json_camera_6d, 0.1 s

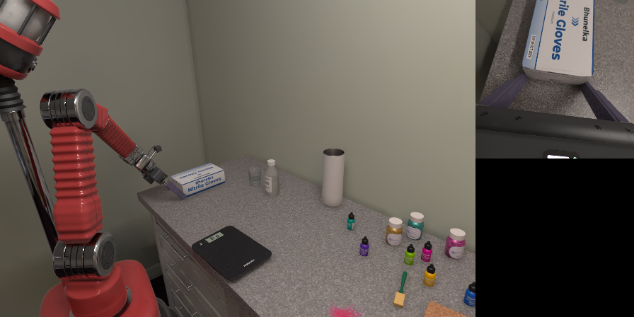R -269 141 1416, 52 59 62, 60 26 -76, 120. Camera 1578, -8 -92 -38
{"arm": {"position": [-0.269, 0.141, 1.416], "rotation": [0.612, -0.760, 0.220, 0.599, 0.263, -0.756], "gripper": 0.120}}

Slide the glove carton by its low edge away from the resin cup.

{"arm": {"position": [-0.286, 0.146, 1.403], "rotation": [0.606, -0.766, 0.215, 0.599, 0.262, -0.756], "gripper": 0.113}}
